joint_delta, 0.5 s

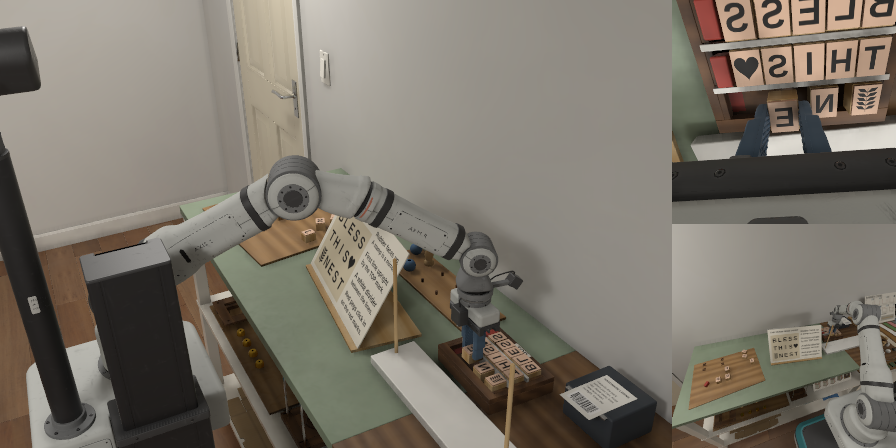R joints 114 55 66 0 59 -22, -218 -626 73, 0 0 -100, -100 3 0, 27. Torso joints 546. Base. Camera -1179 66 978, 82 -34 -46, -41 -91 -5

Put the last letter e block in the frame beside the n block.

R501513496500491499473 B500500500
